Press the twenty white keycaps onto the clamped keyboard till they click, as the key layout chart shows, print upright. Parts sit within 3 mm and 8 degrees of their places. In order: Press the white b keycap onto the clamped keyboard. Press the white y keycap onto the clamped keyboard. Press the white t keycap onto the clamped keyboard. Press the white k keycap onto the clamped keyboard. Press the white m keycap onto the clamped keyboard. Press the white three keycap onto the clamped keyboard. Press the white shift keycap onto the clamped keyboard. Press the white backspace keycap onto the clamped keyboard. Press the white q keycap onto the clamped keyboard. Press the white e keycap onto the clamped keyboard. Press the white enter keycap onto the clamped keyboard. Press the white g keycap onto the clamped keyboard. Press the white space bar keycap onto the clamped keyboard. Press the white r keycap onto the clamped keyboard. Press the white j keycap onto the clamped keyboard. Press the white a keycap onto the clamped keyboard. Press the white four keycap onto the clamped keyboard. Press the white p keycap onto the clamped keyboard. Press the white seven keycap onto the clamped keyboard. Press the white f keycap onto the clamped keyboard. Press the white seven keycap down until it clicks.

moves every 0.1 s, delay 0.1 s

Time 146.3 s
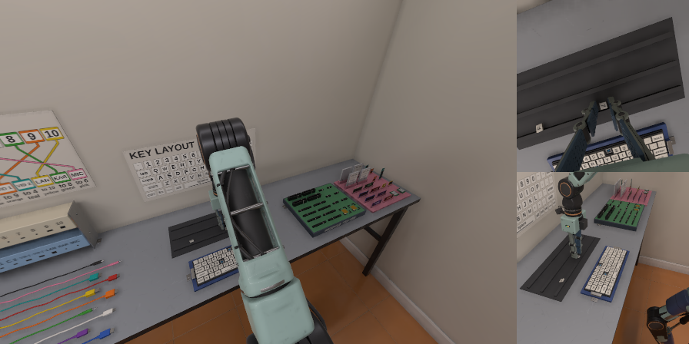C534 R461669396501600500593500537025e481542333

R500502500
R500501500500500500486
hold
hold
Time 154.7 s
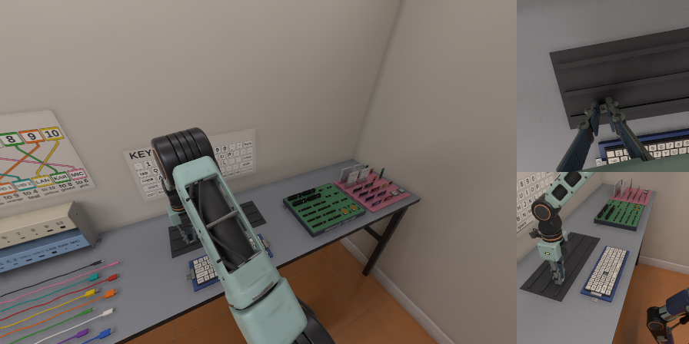C534 R426670379500600500586500552015e464543325

R498500504
hold
R500500501500500500510
R500500500500500500506
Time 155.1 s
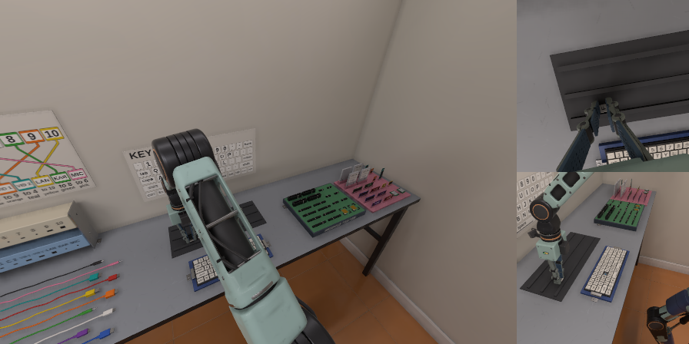C534 R426670380500600499586500552015e464544326

hold
hold
hold
R501501498
R502501496500500500490
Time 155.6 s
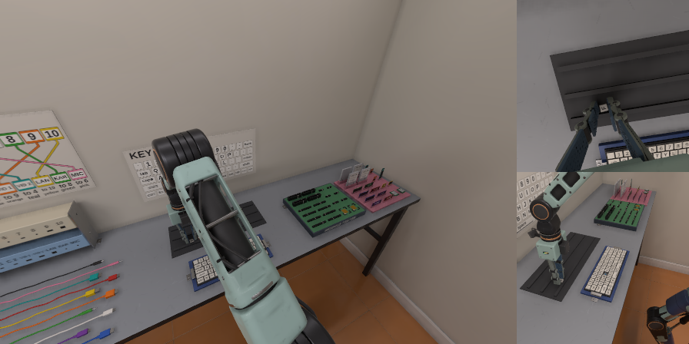C534 R426670380500600500586500552021e464544326

R502501496
hold
hold
R500501500500500500494
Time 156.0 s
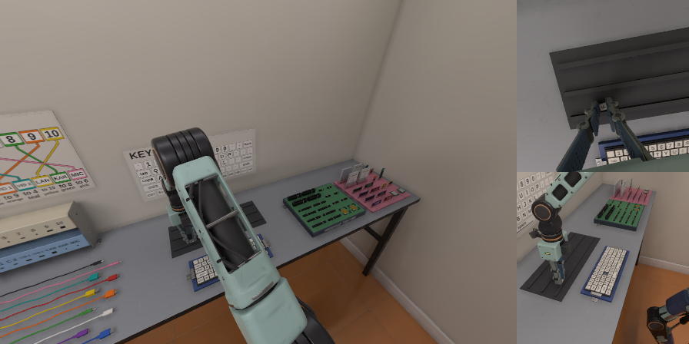C534 R426670379500600500586500552015e464543325

hold
hold
R500488500
R501478499500501500500
